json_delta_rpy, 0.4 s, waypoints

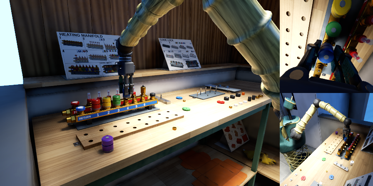R 677 -551 1020, -1 0 -100, 62 -79 -1, 37. Base. Camera 555 282 1218, 6 -97 -25, -100 -6 0

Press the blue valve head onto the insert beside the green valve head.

{"arm": {"position": {"x": 1.2, "y": -0.1, "z": -0.7}, "rotation": {"roll": 0.0, "pitch": -0.4, "yaw": 0.0}, "grip": 0.01}, "base": {"forward": 0.1, "left": 0.0, "turn_left": 0.0}}
